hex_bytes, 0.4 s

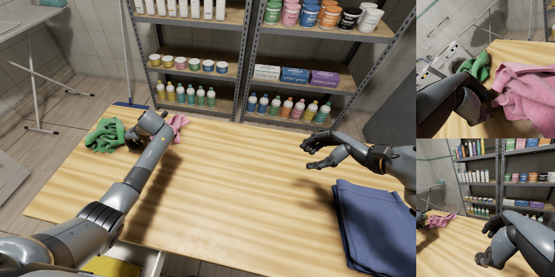R 277 444 311, -64 76 9, 13 0 99, 45, tips 16 16 123, 26 77 125, 6 78 124, -15 78 121. L -285 668 525, 0 100 0, 92 0 -38, 19, tips 17 -30 123, 25 -65 124, 6 -67 124, -14 -66 121. Base. Head 8 50. Camera 1497, 0 77 64, 100 0 0

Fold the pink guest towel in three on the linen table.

8008008008008008008798008008008008008008008008008008008008B18068868037F6793D0A7FC7E87FE7FC81A7FF80080D7FC802810800800800800800800
